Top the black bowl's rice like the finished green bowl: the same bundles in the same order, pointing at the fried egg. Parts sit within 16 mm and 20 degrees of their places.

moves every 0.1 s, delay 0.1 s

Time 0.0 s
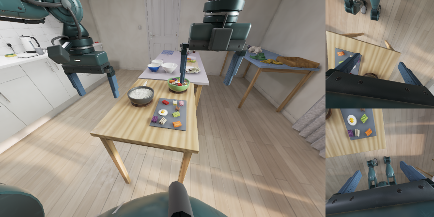C538 R527534321500600500599500489110e587491277 L445549328500600499401500512110e395489273 E506538

hold
B501500497
B504500487
B509501475
B513501463
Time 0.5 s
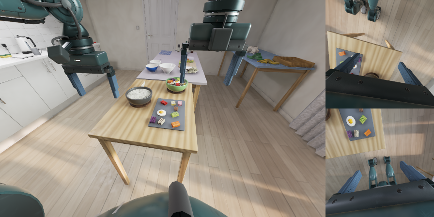C538 R527534321500600500599500489110e587491278 L445549328500600499401500512110e395489272 E506538

B516501452
B519501443
B522501436
B523500430
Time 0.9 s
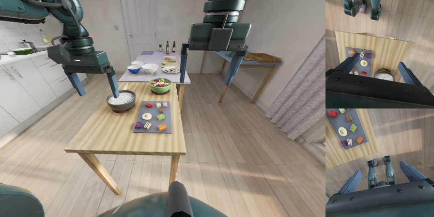C538 R527534321500600500599500489110e587491277 L445549328500600499401500512110e395489273 E506538

B524500426
B525500426
B525501427
B524501429
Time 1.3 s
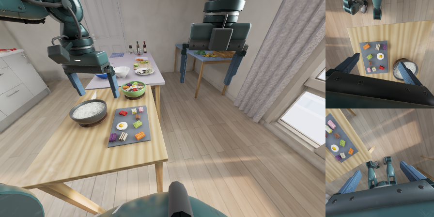C538 R527534321500600500599500489110e586491278 L445549328499600499401500512110e394489269 E506538

B522501435
B519500442
B516500451
B513501461
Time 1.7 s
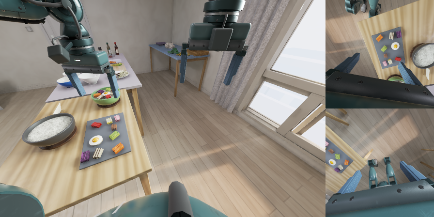C538 R527534321500600499599500489110e586491278 L445549328499600499401500512110e394489270 E506538

B509501473
B505500485
hold
hold
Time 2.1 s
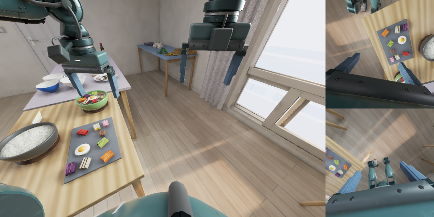C538 R527534321500600499599500489110e587491277 L445549328499600499401500512110e395489273 E506538

hold
hold
hold
E501500
E515502
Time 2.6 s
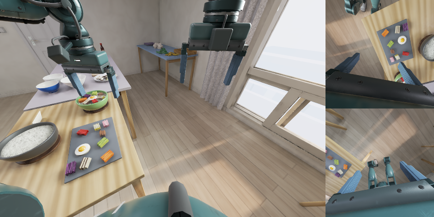C538 R527534321500600500599500489110e587491277 L445549328500600499401500512110e395489273 E506538

E543504
E577508
E606511
E623512
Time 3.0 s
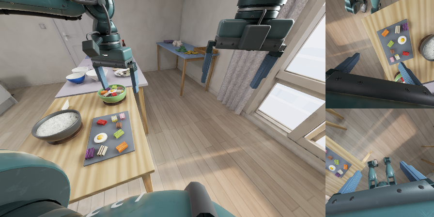C539 R546534314500600500595500468110e595490258 L467548337499600499405500532110e406489294 E518539

E623512
E607511
E576508
hold
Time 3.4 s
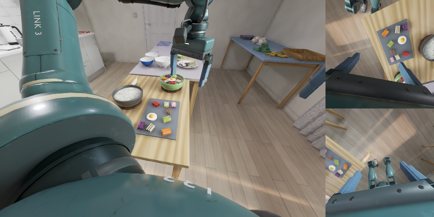C542 R581532280500600500567500426110e597489207 L525547339499600500433500574110e450488331 E548542

hold
hold
hold
hold
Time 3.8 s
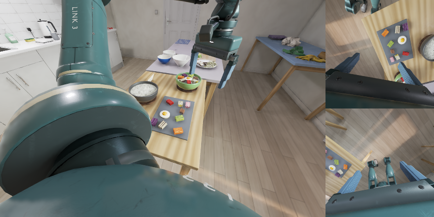C543 R586532272500600500560500420110e595489198 L535547336499600500441500581110e460487335 E553543

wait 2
L496504502500496499460e495507505
L491509506500492499500e489514510
L484518511500488499500e484516510
L478527515500484500500e478517509
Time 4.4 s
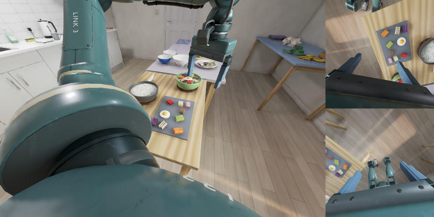C543 R586532272500600500560500420110e595489198 L532550338500600500434500575096e458490338 E553543

L472533519500483500500
L469538521500483500500
L469541521500483500500
L470542520500482500500
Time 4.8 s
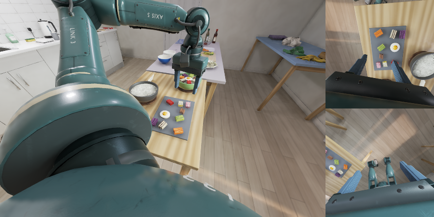C543 R586532272500600500560500420110e595489198 L520566347500600500417500556070e447500342 E553543

L471544519500482500500
L473545518500483500500
L476546517500483500500
L480546515500483501500
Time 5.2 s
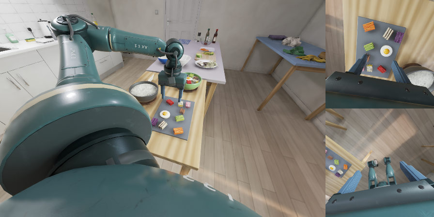C543 R586532272499600500560500420110e595489198 L507585355501600500405501531070e435516344 E553543

L485541510501483501500e490530501
L490534506501483500500
L496523503500486500500
L499514502500490500500
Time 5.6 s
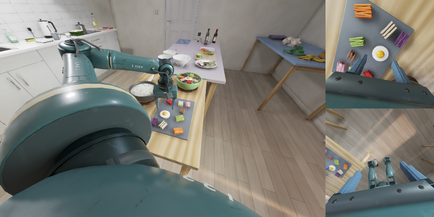C543 R586532272500600500560500420110e595489198 L501602358500600500400500506070e429530345 E553543

L500507500
L500502500500499500500
hold
hold
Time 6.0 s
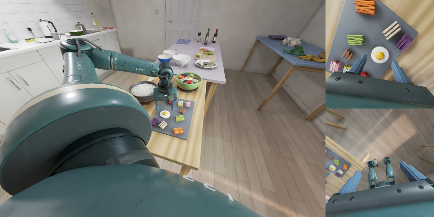C543 R586532272500600500560500420110e595489198 L501605359500600500400500499070e430530345 E553543

L500505499
L500511498
L500515499
L500516500
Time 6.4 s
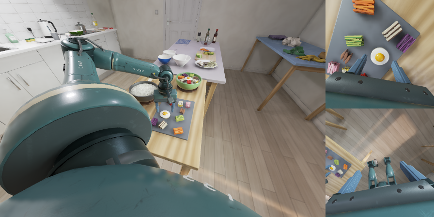C543 R586532272500600500560500420110e595489198 L501608358500600500400500500070e431529345 E553543

L500514500
L500510500
L500506500
L500504500
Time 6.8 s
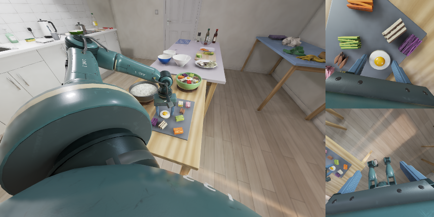C543 R586532272500600500560500420110e595489198 L501614358500600500400500500070e433528347 E553543

hold
hold
L500500500500500500484
hold
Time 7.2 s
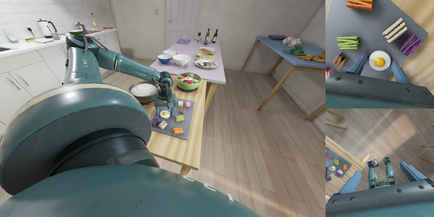C543 R586532272500600500560500420110e595489198 L501614358500600500400500500069e434527347 E553543

hold
hold
hold
hold
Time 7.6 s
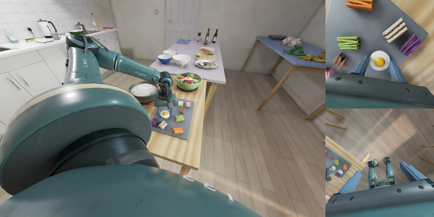C543 R586532272500600500560500420110e595489198 L501614358500600500400500500055e434527347 E553543

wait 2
L500500500500500500497
L500500500500500500496
L500500500500500500509
hold
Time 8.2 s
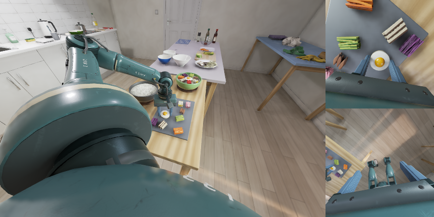C543 R586532272500600500560500420110e595489198 L501614358500600500400500500053e434527347 E553543

hold
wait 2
L500496500
L500490500
L499480501500496500500
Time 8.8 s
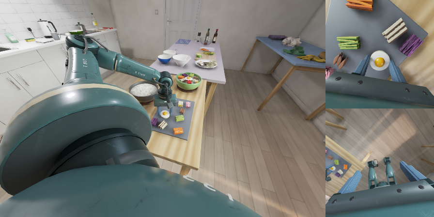C543 R586532272500600500560500420110e595489198 L501614358500600500400500500054e434528347 E553543

L496473504500493500500
L494473508500491500500e486506493
L492477511500489500500e493488494
L489478513500488500500e496477493
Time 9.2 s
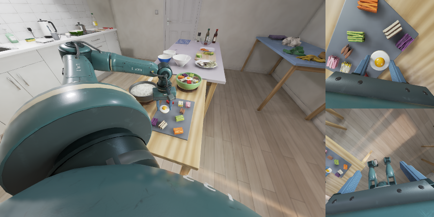C543 R586532272500600500560500420110e595489198 L500604360500600500400500490054e428531344 E553543

L484477519500486500500e495471490
L480477525500484500500
L478481529499483500500
L476485531499483500500
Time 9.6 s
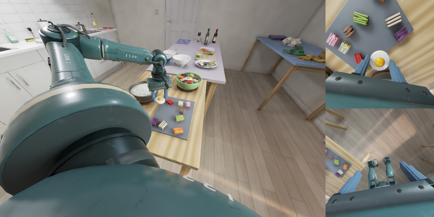C543 R586532272499600500560500420110e595489198 L493594368500600500405500469054e426520340 E553543

L476489531500483500500
L476491532501484500500
L475495533500484501500
L475498533500483501500
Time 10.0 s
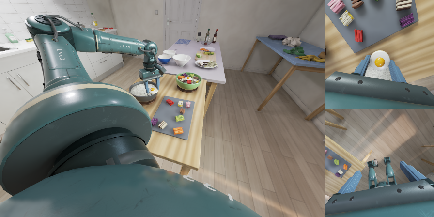C543 R586532272500600500560500420110e595489198 L482588382501600500416500446054e424516337 E553543

L475503531500483500500
L476506530500483500500
L481511525500483500500
L487513518501484500500
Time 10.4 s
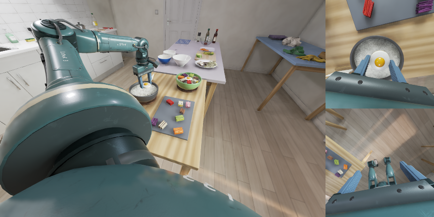C543 R586532272500600500560500420110e595489198 L471589396500600499433500426054e425519339 E553543

L493512510501487500500
L497509504500491500500
hold
L500501500500499501500
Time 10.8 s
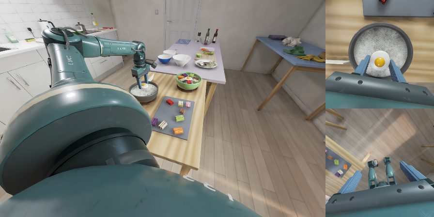C543 R586532272500600500560500420110e595489198 L467594401501600500449500414054e426523341 E553543

hold
hold
hold
L499501499
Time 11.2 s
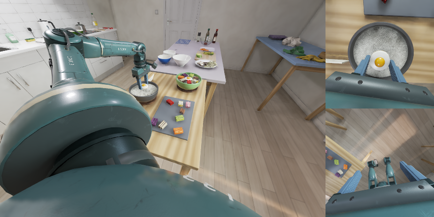C543 R586532272500600500560500420110e595489198 L467594401500600500450499413054e426523341 E553543

L499503498
L499504498
L499504499
L500504500
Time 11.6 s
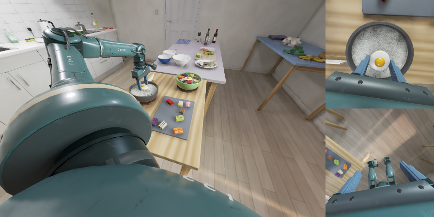C543 R586532272500600500560500420110e595489198 L467596401500600499450499413054e426523341 E553543

L500505500
L500504500
L500504500
L500504500
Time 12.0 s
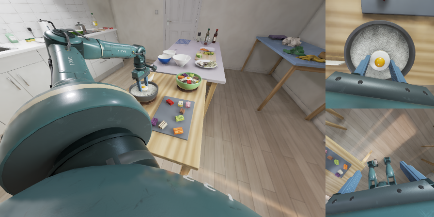C543 R586532272500600500560500420110e595489198 L467598401500600500450500413054e426524341 E553543

L500505500
L500504500
L500503500
L500502500
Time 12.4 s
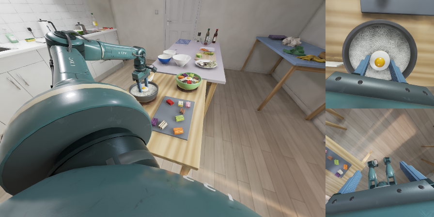C543 R586532272500600500560500420110e595489198 L467600401500600500450499413054e426524341 E553543

hold
hold
L500500500501500500516
hold
hold
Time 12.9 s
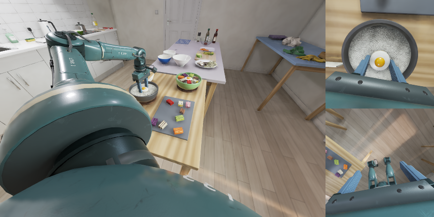C543 R586532272500600500560500420110e595489198 L467600401500600500450500413054e426524341 E553543

hold
hold
L500495500
L501489499
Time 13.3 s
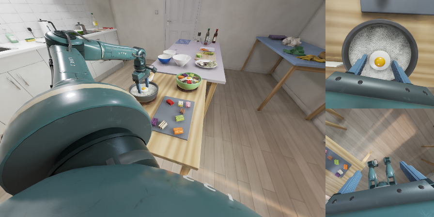C543 R586532272500600500560500420110e595489198 L467600401500600500450500413070e426524341 E553543

L508482493500498499500
L516477485499494499500
L526481475499490500500
L536490466500488500500
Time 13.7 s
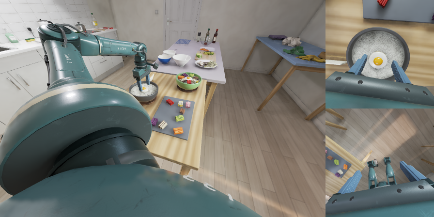C543 R586532272500600500560500420110e595489198 L470593398501600500454500411070e425520340 E553543

L541498463500486500500
L541502463499486500500e510495505
L540506462499486500500
L541508462499485500500
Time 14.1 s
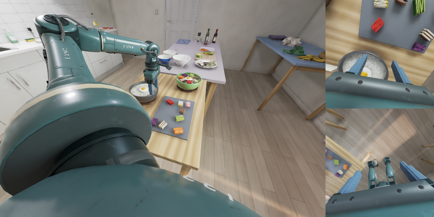C543 R586532272500600500560500420110e595489198 L487591382500600500472500404070e428515340 E553543

L541509463500485499500
L540511464500486499500
L539514464499486499500
L539517465499485499500
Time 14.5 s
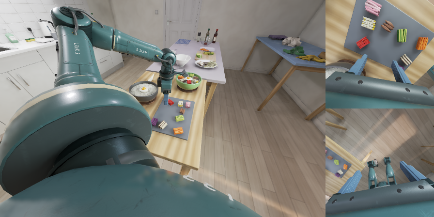C543 R586532272500600500560500420110e595489198 L507595364499600501497501400070e443509345 E553543

L533518470499485499500
L526518477499486499500
L517515486500488499500
L508511493500491499500
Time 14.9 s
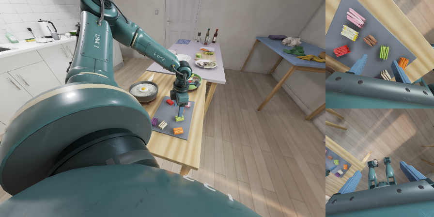C543 R586532272500600500560500420110e595489198 L519602352500600500516500401070e457505347 E553543

L503506498
L501503500500499500500
hold
L500500500
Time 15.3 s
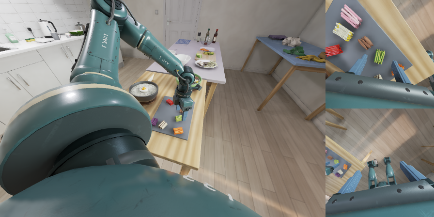C543 R586532272500600500560500420110e595489198 L522606350500600500524500403070e462505348 E553543

L499500500500500500467
L500501500
L500502501
L500504501
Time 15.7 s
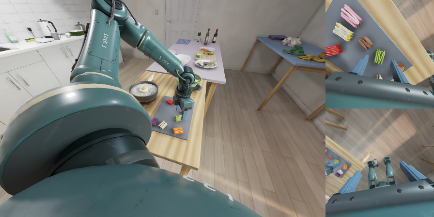C543 R586532272500600500560500420110e595489198 L522606350500600500524500403057e462505348 E553543

L500506501500499500500
L500507501
L500508501
L500509501
